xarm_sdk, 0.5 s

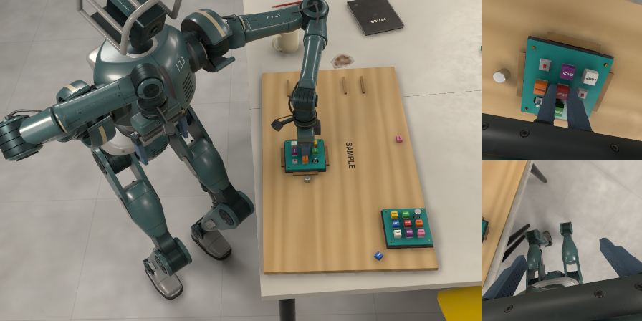R 320 -145 374, 0 0 -100, 0 -100 0, 110. L 369 286 50, 1 0 -100, -74 67 -1, 16. Base. Camera 1238 -591 1450, -53 38 -76, 66 75 -8
right.set_servo_cartesian([320.3, -144.7, 374.1, -179.8, -0.1, 0.0])
right.set_gripper_position(850)
left.set_servo_cartesian([368.6, 286.4, 50.4, -179.7, 0.6, -132.4])
left.set_gripper_position(127)
base.move(0.0, 0.0, 0.0)

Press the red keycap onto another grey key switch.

right.set_servo_cartesian([321.7, -144.1, 373.5, -179.9, 0.0, 0.0])
left.set_servo_cartesian([368.8, 286.4, 42.1, -179.7, 0.3, -132.4])
left.set_gripper_position(3)
base.move(0.1, -0.2, 0.0)
